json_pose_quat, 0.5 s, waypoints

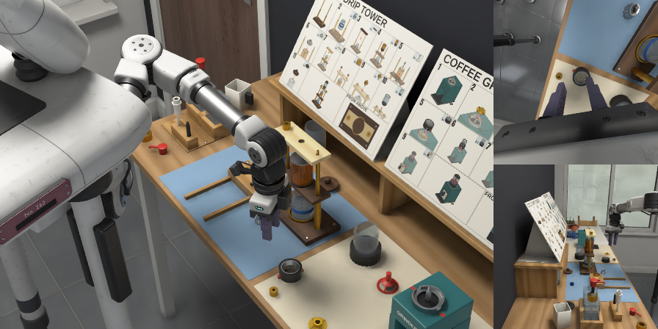R 538 -185 143, 0 0 -100, 96 27 0, 35. Camera -439 -973 1329, 59 51 -62, 62 -78 -5
{"arm": {"position": [0.538, -0.185, 0.143], "rotation": [0.001, 0.605, 0.796, 0.000], "gripper": 0.035}}

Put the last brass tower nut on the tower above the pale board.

{"arm": {"position": [0.486, -0.224, 0.046], "rotation": [0.000, 0.382, 0.924, -0.001]}}
